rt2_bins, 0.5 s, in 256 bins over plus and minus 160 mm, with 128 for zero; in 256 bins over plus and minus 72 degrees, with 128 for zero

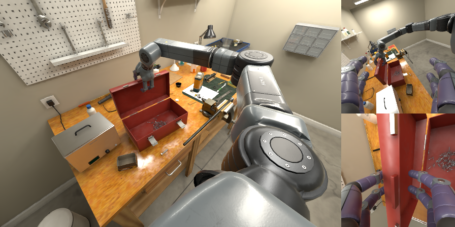R 769 -471 309, 52 -7 -85, -85 11 -52, 54, tips 22 -38 176, 22 35 176, -22 35 176, -22 -35 176. L 556 80 617, -17 -94 -29, -90 27 -34, 151, tips 22 88 176, 22 -88 176, -22 -88 176, -22 88 176. Camera 108 -58 778, 50 -51 -70, -71 -70 0

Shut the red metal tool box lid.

0 53 138 132 129 133 128 168 128 127 129 128 132 129 128 132 129 128 123 129 128 128 128 128 128 128 0 128 128 128 128 128 128 128 128 128 128 128 128
